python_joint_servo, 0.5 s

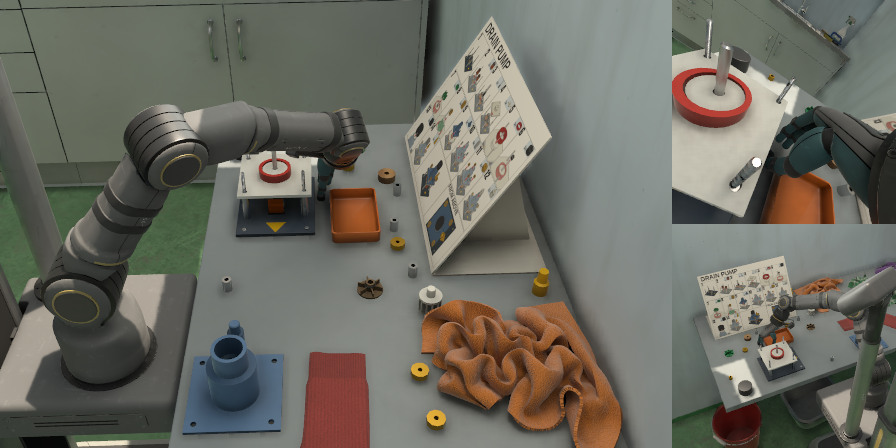R joints 2 29 37 92 25 53 -62, 406 309 34, -22 3 -97, 13 99 0, 24, tips 13 21 105, 18 57 105, 3 58 105. Torso joints 374. Base. Camera 410 -754 809, 1 77 -63, 100 -3 -1
arm.servo_j([0.031, 0.499, 0.643, 1.600, 0.433, 0.917, -1.077])
arm.gripper.move(0.024)
arm.move_thumb(0.013, 0.021, 0.105)
arm.move_index(0.018, 0.057, 0.105)
arm.move_middle(0.003, 0.058, 0.105)
torso.move(0.374)
base.move(0.000, 0.000, 0.000)

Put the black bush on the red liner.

arm.servo_j([0.033, 0.513, 0.644, 1.653, 0.431, 0.837, -1.121])
arm.move_thumb(0.012, 0.021, 0.105)
arm.move_middle(0.003, 0.058, 0.106)
